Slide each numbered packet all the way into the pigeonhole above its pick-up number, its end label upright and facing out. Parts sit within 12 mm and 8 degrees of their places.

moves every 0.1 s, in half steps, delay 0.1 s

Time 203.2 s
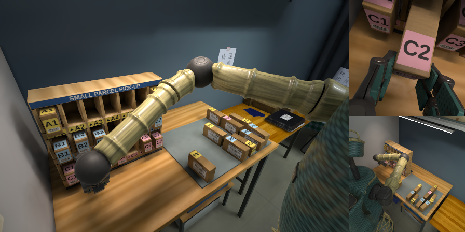C531 R431636356468584544582500558042e530546410

R465502551e507508512
R469504544
R475504535
R487500519502500500505
R496500507
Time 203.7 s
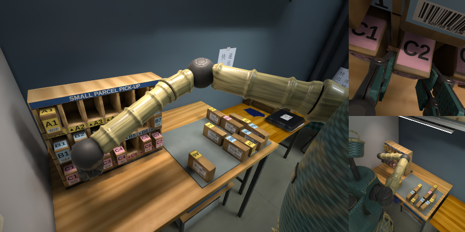C531 R424636367468584544582500557042e531547411

R500500500
hold
hold
hold
hold
R500500500498500500510
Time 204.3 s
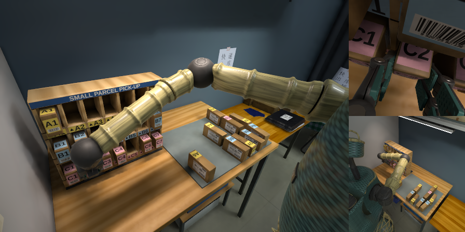C531 R424636367468583545582500557042e531547411

R500500500498500500506
hold
hold
R503500497
R515500481
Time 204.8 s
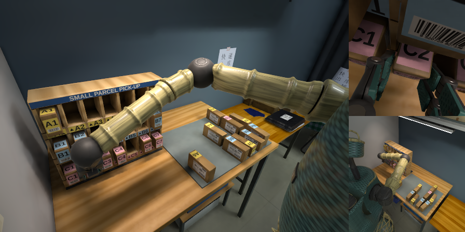C531 R424637367468584544582501557048e531547411

R528500461e497496495
R538498445e496498493
R545498441500498500500e496496493
R553500461500490500500e507490512
R562498492500482500511e527480542
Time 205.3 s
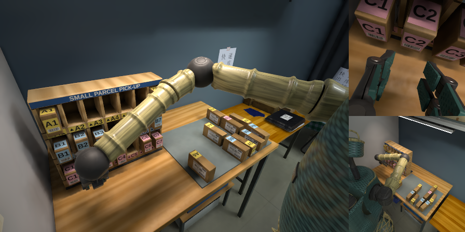C531 R434637354467584543580501560048e531546411

R576498525500472500500e549476571
R591498543500464498500e573474598
R596498552499460498500e584472603
R595498556499458498500e593472601
R593498558499458498500e600470596
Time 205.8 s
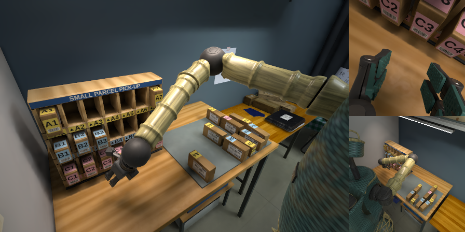C531 R460636366453584529553500585059e550538435

R593498559499458498500e607472592
R592496563499458498500e613474585
R590496563499458498500e620474581
R587496564499458498500e625474571
R589496567499458496500e630470565
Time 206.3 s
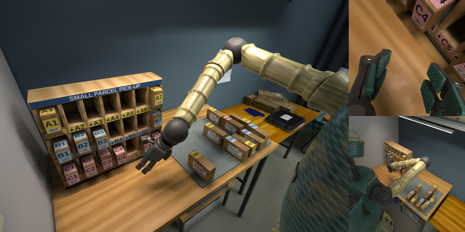C531 R482635381447584510520500598059e581531457

R586496568499458496500
R584496570499458496500
R583496572499456496500
R577494572501458496500
R568494568501462494500
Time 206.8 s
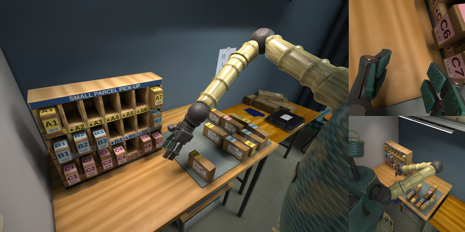C531 R507634402450586488477500597059e614519467

R557494561502466492500e553418486
R550494557501468494500e529418474
R543494554501472494500e524432477
R535492552503476495500e547486501
R535494552503476495500e576538525
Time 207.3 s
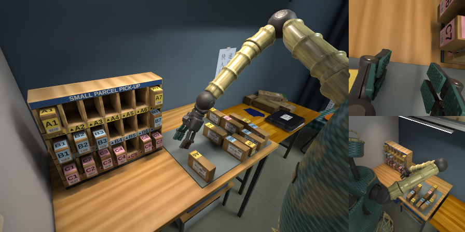C531 R518632415458588478453500588059e627504465

R541496559504472493500e588558529
R546492573504466493500e591558524
R546490581506462493500e586554517
R546488589508458494500e571546511
R547488596508456492500e552536506
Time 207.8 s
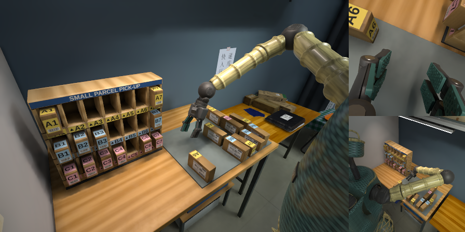C531 R531630435472591471428500569059e651519470

R543488601510456492500e538522503
R541490603510456494500e529516501
R539490602510456494500e518512500
R541490603510456494500e512510501
R543492601509456496500e512508501
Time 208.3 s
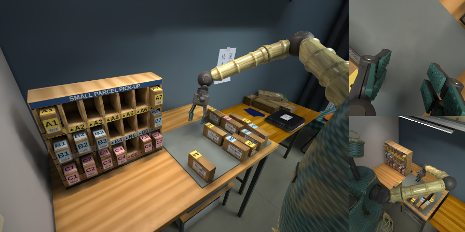C531 R543627462489594469406500535059e659525471

R547492602509454498500e512510501
R550496599506454499500
R553496597504454499500
R555496598504454499500
R555496598504454499500e504508501
